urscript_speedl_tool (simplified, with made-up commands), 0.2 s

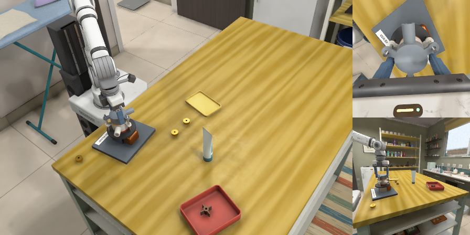R -295 882 929, 0 100 -1, 52 -1 -86, 74. Camera 1025, -5 70 71, 100 7 0

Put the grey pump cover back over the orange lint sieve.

speedl(in_tool([0.000, 0.000, 0.000, 0.00, 0.00, 0.00]), a=5)
rq_move(79)
